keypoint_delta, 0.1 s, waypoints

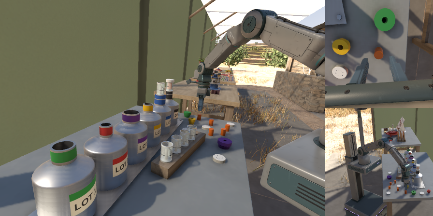R 240 262 978, 0 100 1, 35 -1 94, 42. Base. Camera 338, 2 27 96, 100 -6 0

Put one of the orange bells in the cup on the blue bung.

R499536500502500500502500500 B500500500
